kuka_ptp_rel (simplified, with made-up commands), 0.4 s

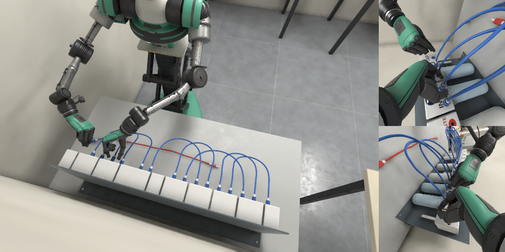R joints 59 28 -40 71 73 -53 -87, 694 -127 206, 71 0 -71, 1 100 1, 0, tips 15 41 123, 17 52 126, 6 44 68, -10 41 60, -21 40 54. L joints 60 12 -41 65 53 -48 -76, 711 16 202, 75 4 -66, -6 100 -1, 18, tips 13 -23 124, 15 -70 125, 7 -44 69, -10 -42 60, -22 -41 55. Torso joints 303. Base. Camera 892 419 1022, -43 -14 -89, -26 97 -2

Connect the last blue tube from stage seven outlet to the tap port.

R: PTP_REL {A1 0.01, A2 -0.02, A3 0.01, A4 -0.08, A5 0.04, A6 0.00, A7 -0.07}
L: PTP_REL {A1 -6.22, A2 3.89, A3 -0.32, A4 8.33, A5 -1.18, A6 8.18, A7 -4.93}
L: GRIP(15.2)
L: SET_thumb({thumb_x 1.3, thumb_y -3.2, thumb_z 0.5})
L: SET_index({index_x 0.1, index_y 3.1, index_z 0.1})
L: SET_middle({middle_x -0.6, middle_y 0.0, middle_z 4.6})
L: SET_ring({ring_x 0.1, ring_y 0.7, ring_z 4.0})
L: SET_little({little_x 0.4, little_y 0.6, little_z 2.4})
SET_base({forward -0.3, left 0.0, turn_left 0.02})
